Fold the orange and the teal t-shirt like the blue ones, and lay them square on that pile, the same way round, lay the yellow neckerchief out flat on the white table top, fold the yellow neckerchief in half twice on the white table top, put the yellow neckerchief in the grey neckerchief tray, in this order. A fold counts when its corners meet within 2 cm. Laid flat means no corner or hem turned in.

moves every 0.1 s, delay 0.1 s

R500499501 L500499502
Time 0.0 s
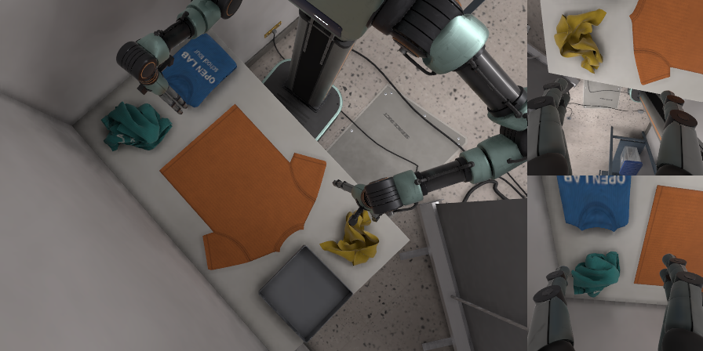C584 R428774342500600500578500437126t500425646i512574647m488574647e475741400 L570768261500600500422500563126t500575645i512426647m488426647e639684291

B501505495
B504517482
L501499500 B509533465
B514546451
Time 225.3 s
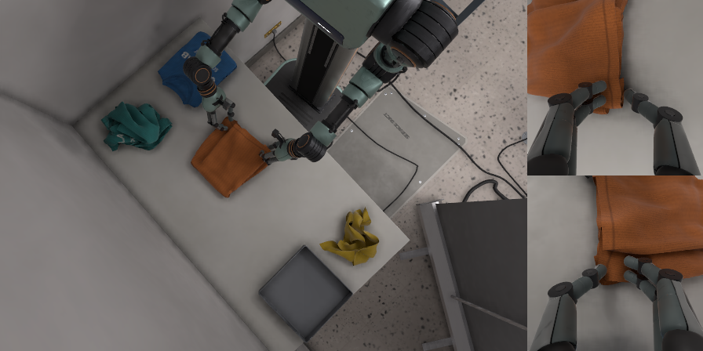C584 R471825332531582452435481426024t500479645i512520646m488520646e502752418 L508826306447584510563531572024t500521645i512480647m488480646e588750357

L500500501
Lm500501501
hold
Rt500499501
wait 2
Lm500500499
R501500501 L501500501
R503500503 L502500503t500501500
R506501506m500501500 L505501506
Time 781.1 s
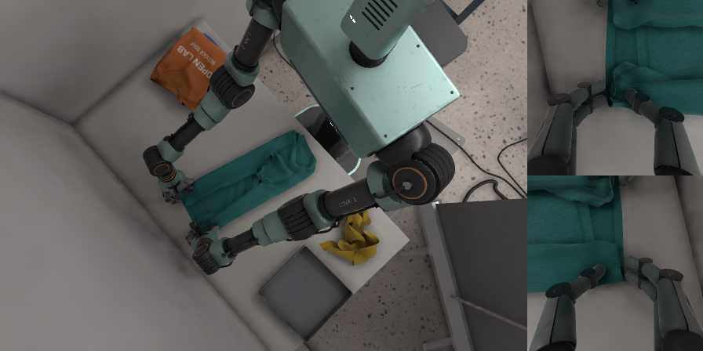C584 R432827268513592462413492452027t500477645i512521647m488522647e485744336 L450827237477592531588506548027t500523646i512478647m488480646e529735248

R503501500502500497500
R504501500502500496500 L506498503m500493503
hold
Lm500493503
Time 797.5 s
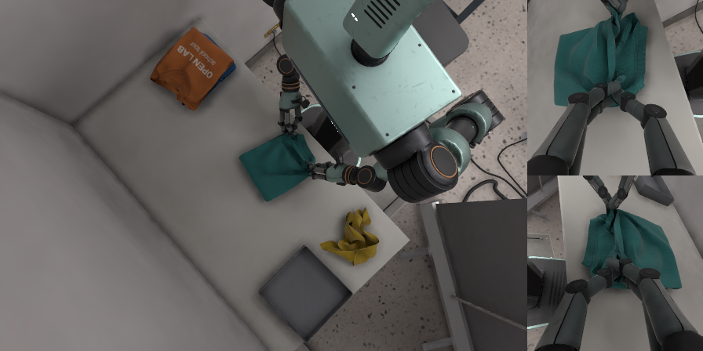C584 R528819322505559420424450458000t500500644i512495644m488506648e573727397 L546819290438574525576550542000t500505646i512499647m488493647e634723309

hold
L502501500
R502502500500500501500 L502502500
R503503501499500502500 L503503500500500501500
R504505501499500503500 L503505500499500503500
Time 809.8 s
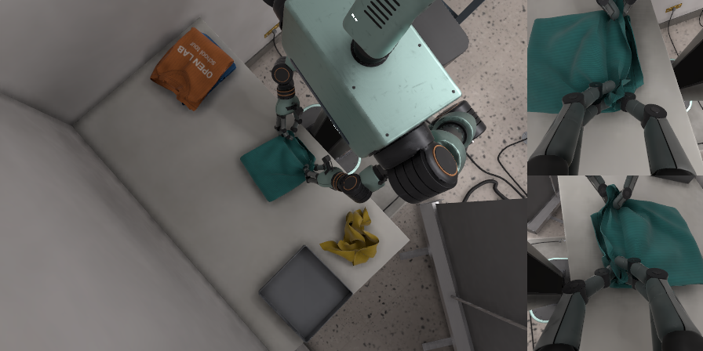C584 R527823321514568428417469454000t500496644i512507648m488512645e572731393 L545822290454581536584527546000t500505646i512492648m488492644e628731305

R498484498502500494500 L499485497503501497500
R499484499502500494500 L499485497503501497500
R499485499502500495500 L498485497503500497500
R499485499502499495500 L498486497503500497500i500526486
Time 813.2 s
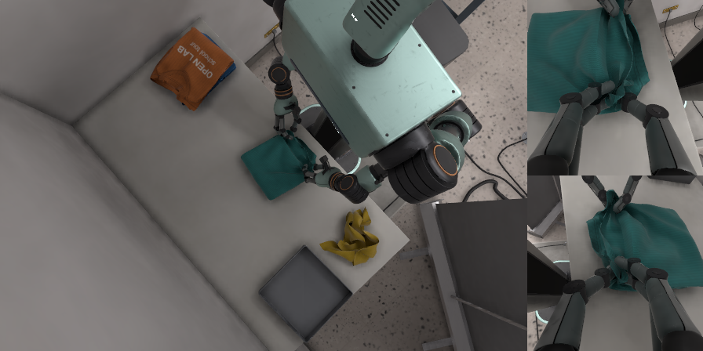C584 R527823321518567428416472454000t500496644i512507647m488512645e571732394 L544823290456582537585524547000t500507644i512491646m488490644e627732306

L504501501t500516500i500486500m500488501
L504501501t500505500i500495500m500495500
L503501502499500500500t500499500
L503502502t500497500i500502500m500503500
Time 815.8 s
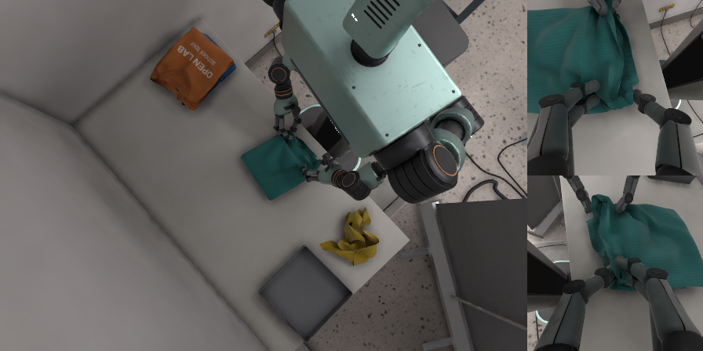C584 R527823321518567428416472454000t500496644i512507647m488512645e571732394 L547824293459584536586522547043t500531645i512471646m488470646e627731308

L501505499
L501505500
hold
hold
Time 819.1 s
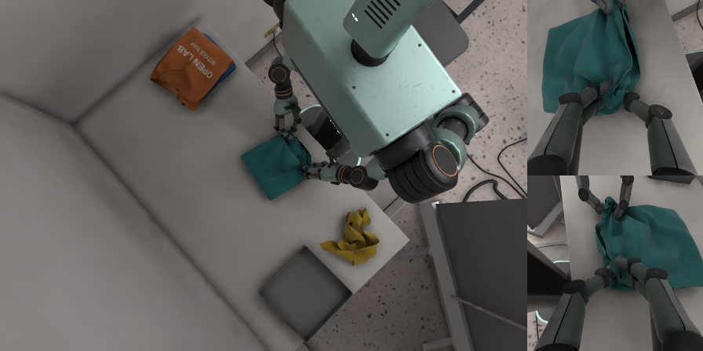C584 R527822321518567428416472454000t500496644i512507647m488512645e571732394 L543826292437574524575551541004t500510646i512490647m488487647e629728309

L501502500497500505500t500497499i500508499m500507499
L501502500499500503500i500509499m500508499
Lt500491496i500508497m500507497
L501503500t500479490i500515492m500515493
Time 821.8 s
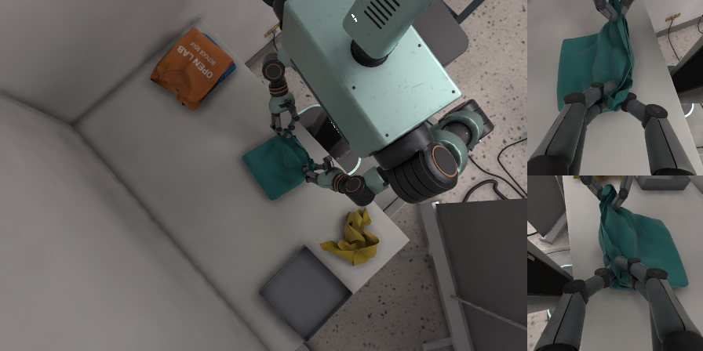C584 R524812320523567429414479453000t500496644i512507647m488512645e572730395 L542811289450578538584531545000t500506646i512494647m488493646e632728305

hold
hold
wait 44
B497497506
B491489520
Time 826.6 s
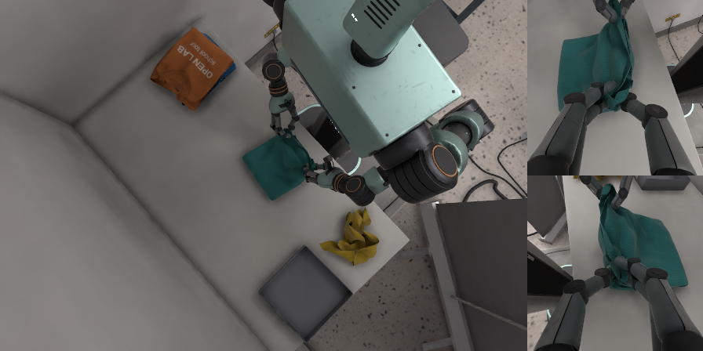C584 R524812320523567429414479453000t500496644i512507647m488512645e572730395 L542811289450578538584531545000t500506646i512495647m488493646e632728305

L502501500 B484479539
B478471554
B475467561
B475468558
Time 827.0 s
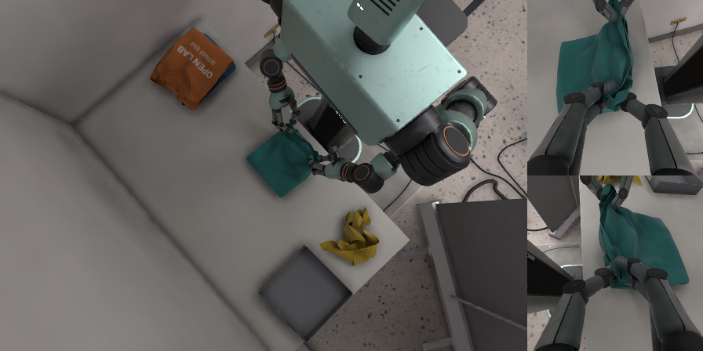C584 R527812326531567432420479443000t500496644i512507647m488512645e566730405 L548811298446578532578531555000t500506646i512495647m488493646e634728321

B480475547
B487484530
hold
hold
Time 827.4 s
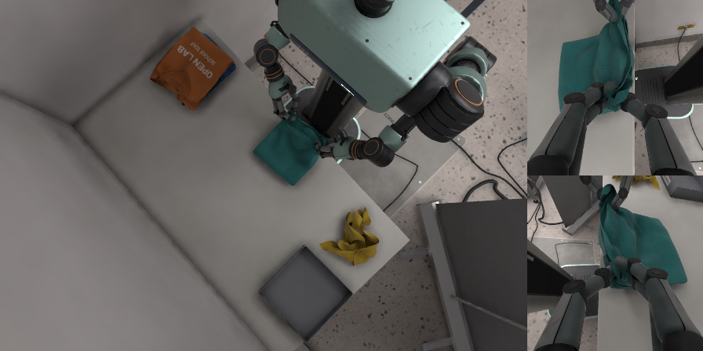C584 R528811335539566436428479434000t500496644i512507647m488512645e557730417 L552811309443578525571531564000t500506646i512495647m488493646e636729343

hold
hold
hold
hold
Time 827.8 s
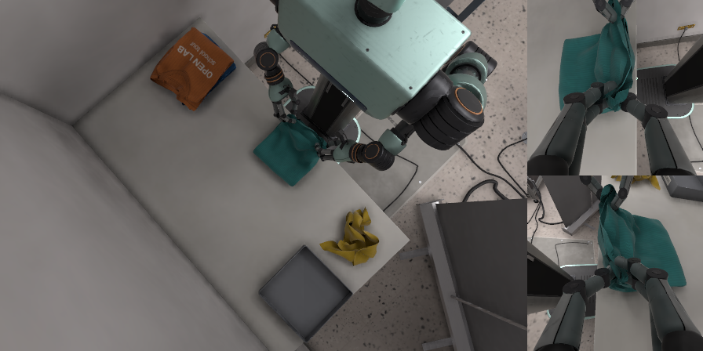C584 R528812333539567436427479434000t500496644i512507647m488512645e556730417 L552811307443578526571531564000t500506646i512495647m488493646e636729344

hold
hold
hold
hold
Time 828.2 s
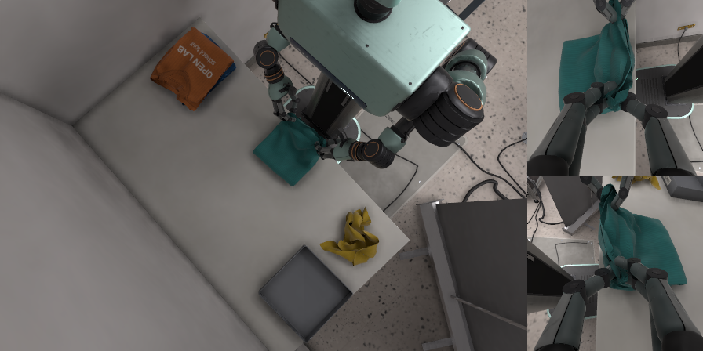C584 R528812334539567436427479434000t500496644i512507647m488512645e556730418 L552811308443578526571531564000t500506646i512495647m488493646e636728344

hold
R503502502499500502500 L503502502499500501500
R504505503498500503500 L504505502498500502500
R507509504495500506500 L506510502495499503500
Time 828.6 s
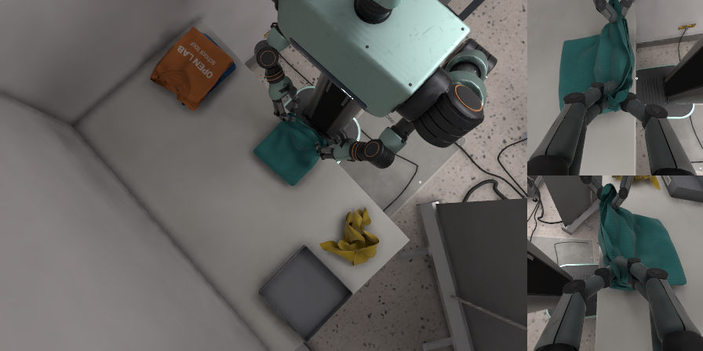C584 R528812334538567436428478435000t500496644i512507647m488512645e557730418 L552811308442578525571532563000t500506646i512495647m488493646e636728344

R508512506493500509500 L507513503493499505500
R509514507492501511500 L507515504493499506500
R508515507492501511500 L506515505493499507500
R508515505492501511500 L506516504492499507500
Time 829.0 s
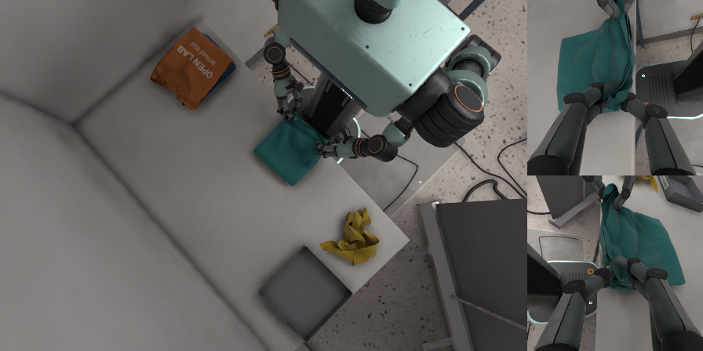C584 R530817336529564429431463438000t500496644i512507647m488512645e558727419 L554817309437575518567542561000t500506646i512495647m488493646e637726346

R507516505492501511500 L506516503491499507500
R507516504492501512500 L505517503491499507500
R506516504493501512500 L505516503491499507500
R504512503495501509500 L504512502493499505500
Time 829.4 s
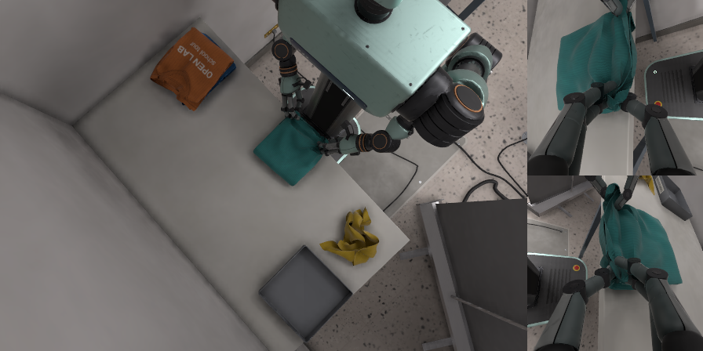C584 R532823338518559422438445444000t500496644i512507647m488512645e559726419 L556823311429570508562556556000t500506646i512494647m488493646e637725346

R503509502497500506500 L504509501495499503500
R502504501498500503500
L502503500499500501500
R501501500
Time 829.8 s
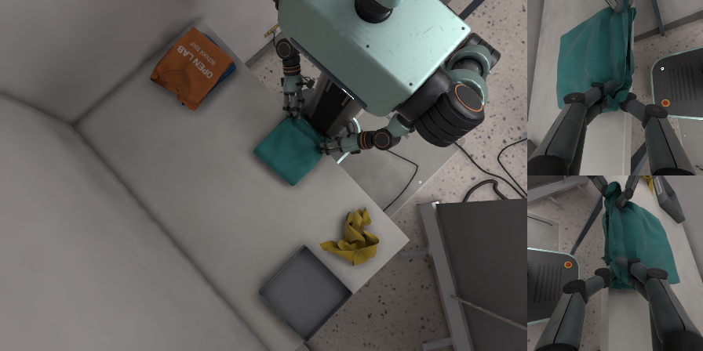C584 R533826339513557419441439447000t500496644i512507647m488512645e559727419 L556825311427568503559561553000t500506646i512494647m488493646e636726346

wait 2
Lt500471481i500523487
R502501500t500514491i500486492m500492496 Lt500482488i500513492m500512493
Rt500491499i500506498m500506500 Lt500506497i500492498m500492499
Rt500475501i500521499m500517502 Lt500523499i500479499m500479500
Rt500471501i500523499m500519502 Lt500527500i500475500m500476501
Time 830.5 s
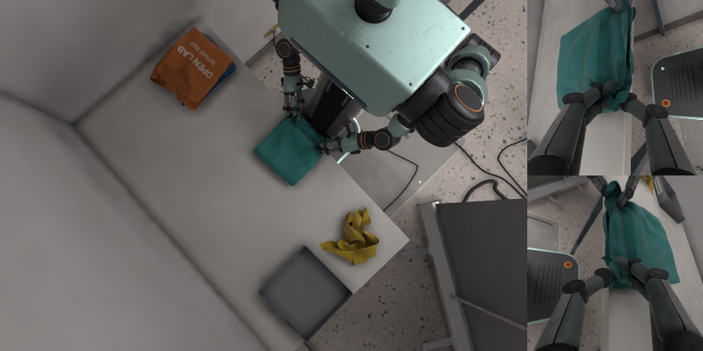C584 R533826339513557419441439447000t500496644i512508647m488513645e559727419 L556825311426568503559561553000t500506645i512493646m488492646e636726346

Rt500476502i500521501 Li500478501m500480501
R502500500t500490500i500509500m500507500 L502501501t500510500i500490500m500491500
Rt500498500m500502500 Lt500502500i500497500
Rt500501500
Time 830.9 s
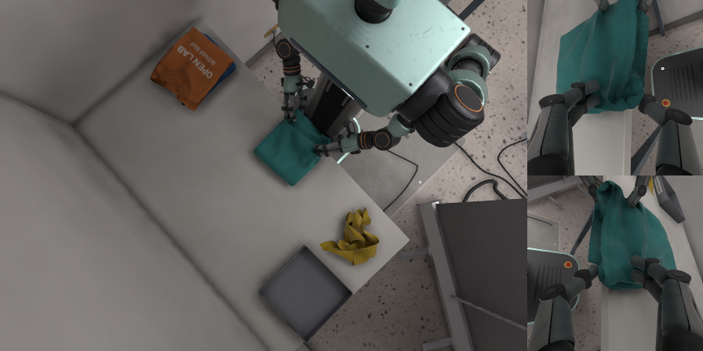C584 R533826339513557419441439447046t500468645i512530647m488530647e559727419 L556825311427568503559561553045t500532645i512469646m488470646e636726346

R502501501t500503500i500498500m500498500 Lt500497500i500502500m500503500
R502502501t500507499i500495499m500495499 L503502501t500492499i500506499m500506499
R503502501t500510498i500492499m500492499 Lt500488497i500510498m500510498
R503501501t500507499i500494499m500494499 L504502502t500491498i500508499m500507499
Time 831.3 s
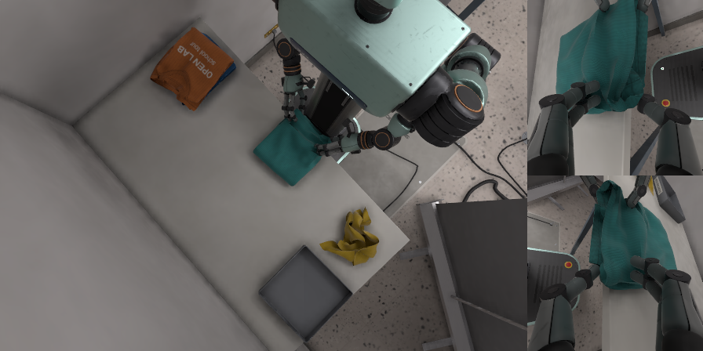C584 R533826339513557419441439447039t500472645i512528646m488528646e559727419 L557826311426568503559561553038t500528645i512472646m488473646e636726346

R504501502t500503500 Lt500496500
Ri500498500m500498500 L504502502
R503502502 L504502502t500502502i500500501m500501501
R503501502t500499501 L504502502
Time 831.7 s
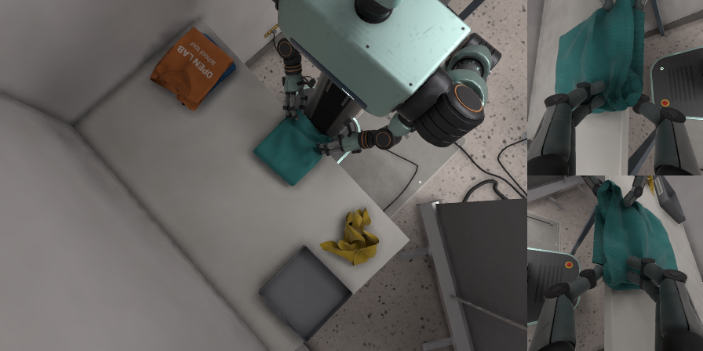C584 R534826340513557419441439447029t500477644i512523645m488523645e559727419 L557826312427568503559561553026t500521644i512479645m488479645e637725346

R504501502i500500501m500500501 L504501502m500500501
R504500502 L504501503
R505500503 L505500503
R505499504m500499500 L505500504
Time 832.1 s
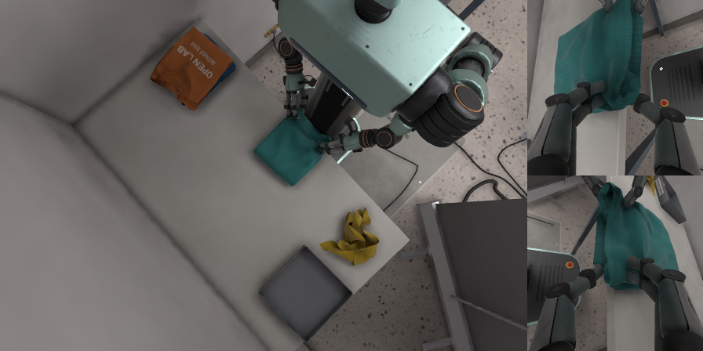C584 R535826340513557419441439447030t500476645i512523646m488523646e559726419 L558826313426568503559561553028t500523645i512478646m488479646e637725346

R505499504i500499500 L506500504
R506499504t500496500i500504500m500504500 L506499504t500501500
R507498504t500493500i500507500m500507500 L507498504
R507496505 L508497505
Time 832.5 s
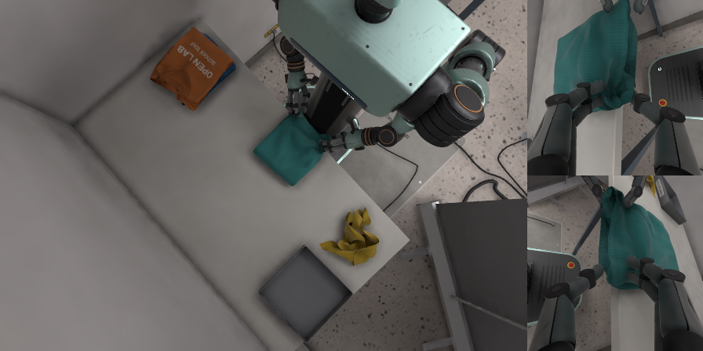C584 R537825342513557419441439447033t500474645i512524647m488524646e560725420 L560825314427568503559561553028t500523645i512478646m488479646e638723347

R508495506 L508496506
R508494506 L508494506
R507492505 L508492506
R507491504 L507492505
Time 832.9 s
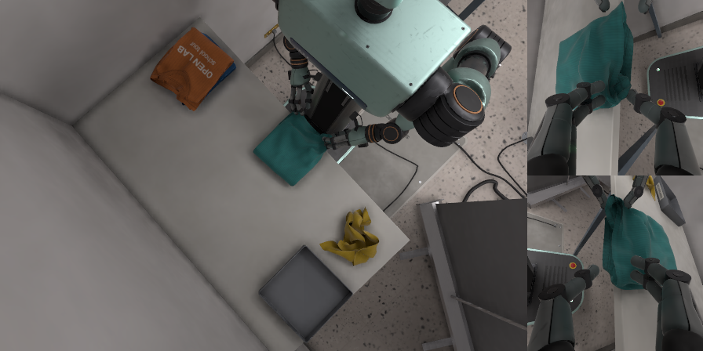C584 R539823344513557419441439447044t500469645i512530647m488530646e562722421 L562822316427568503559561553029t500524645i512478646m488479646e640720349

R505494503 L505495503
Lt500504501i500495501m500495501
Lt500507501i500492501m500491501
Lm500492500
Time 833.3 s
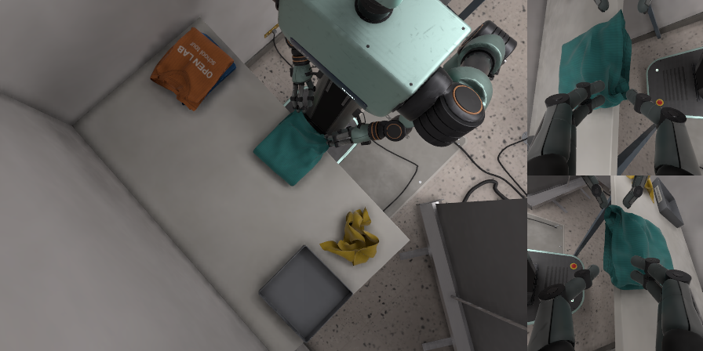C584 R540821346513557419441439447044t500469645i512530647m488530646e564719422 L564820317427568503559561553032t500525645i512476646m488477647e641717350

Li500495500
hold
hold
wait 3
B498496499
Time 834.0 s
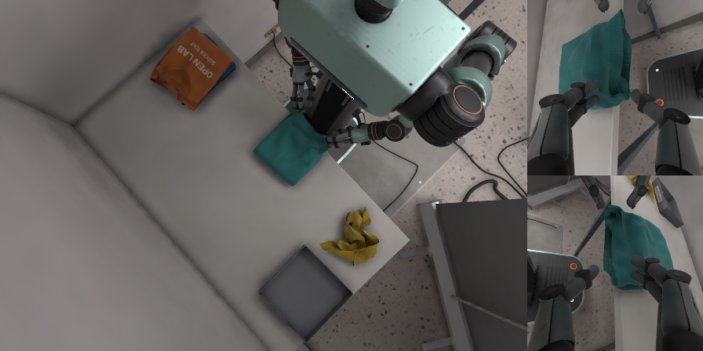C584 R540821346513557419441439447044t500469645i512530647m488530646e563719422 L564820317427568503559561553043t500531646i512470647m488470646e641717350

B494486496
B487472492
B481459489
B477450486
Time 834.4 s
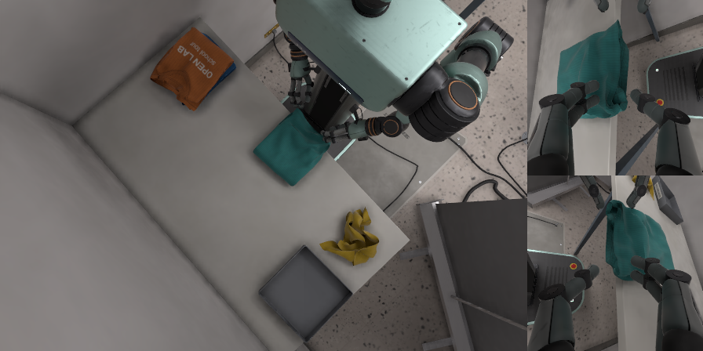C584 R538821352512558419441439448044t500469645i512530647m488530646e562719427 L560821324426568504559561552044t500531646i512470647m488470646e638717354

B476446485
R501502500 B475449487
B479457488
B485469491
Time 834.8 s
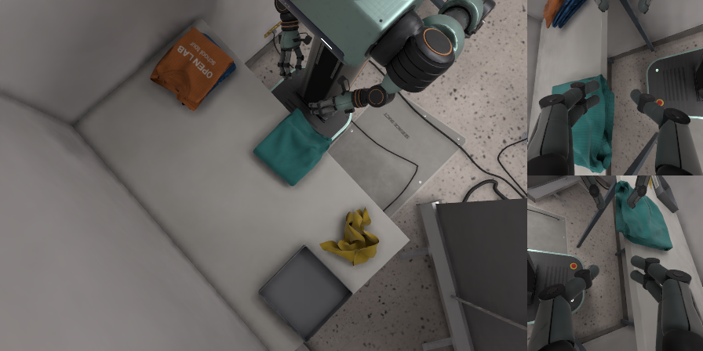C584 R530821378509557418439438451044t500469645i512530647m488530646e556719449 L551821348427568507561562549044t500531646i512470647m488470646e630718373

B493484495
hold
hold
hold
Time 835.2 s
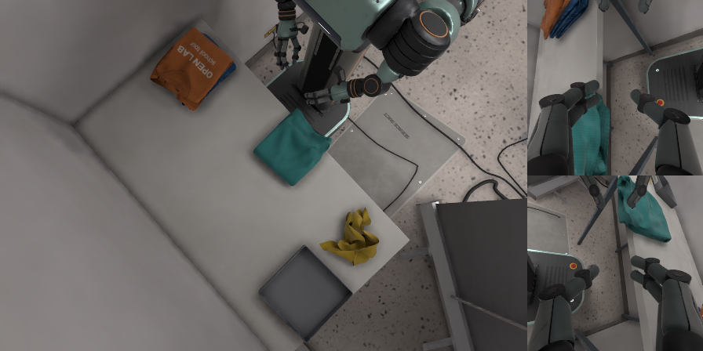C584 R527821384508557418438438451044t500469645i512530647m488530646e554720459 L548821354427568508562562548044t500531646i512470647m488470646e626718382

hold
hold
hold
hold
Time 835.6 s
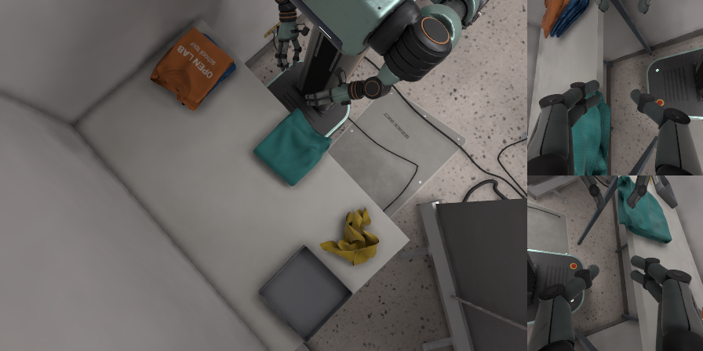C584 R528821383508557418438438451044t500469645i512530647m488530646e554720458 L549821354427567508562562549044t500531646i512470647m488470646e626718381

hold
hold
hold
R498497499501500500500
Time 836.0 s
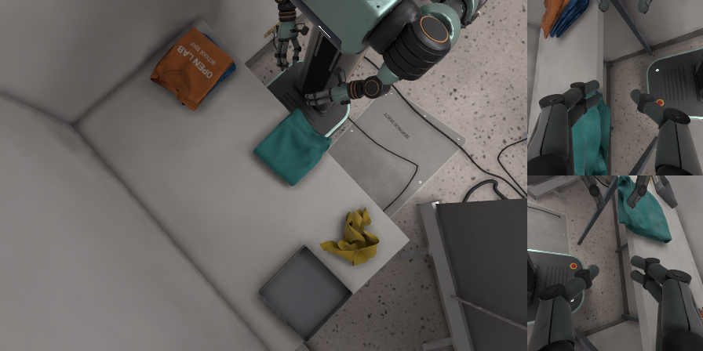C584 R527821383508557418438439451044t500469645i512530647m488530646e554720459 L549821354427568508562562549044t500531646i512470647m488470646e626718382

R495494498503500499500t500507499i500495499m500495499
R489489495505500499500t500503500i500497500m500497500
R483484492507499499500t500509498i500493499m500493499
R475478491510499498500t500500501i500500501m500500501
